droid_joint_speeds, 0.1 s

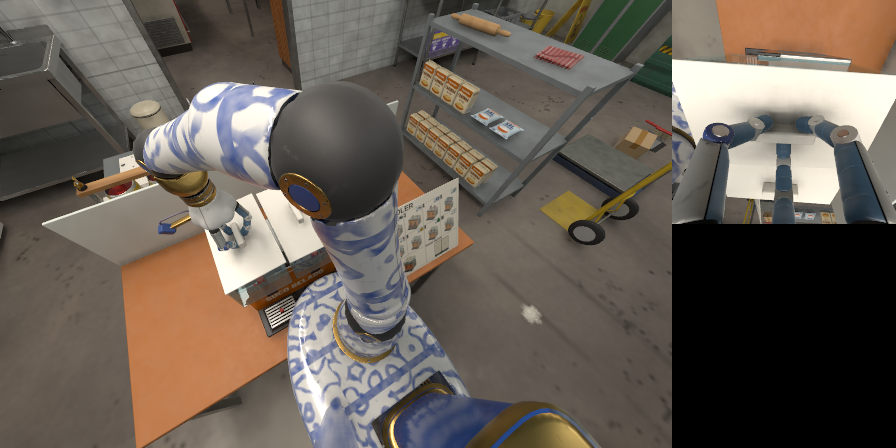R joints -42 7 -11 112 -2 65 58, 374 183 383, -3 -7 -100, 90 -43 1, 26, tips 0 -24 147, 18 14 147, -15 8 147. Torso joints 587. Base. Camera 1 117 878, 47 -27 -84, -49 -87 0

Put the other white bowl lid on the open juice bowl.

[0.01, 0.04, 0.00, -0.05, 0.01, 0.01, -0.02, 0.92, 0.000, 0.000, 0.000, 0.000, 0.000, 0.000, 0.000, 0.000, 0.000, 0.000, 0.000, 0.000, 0.00]
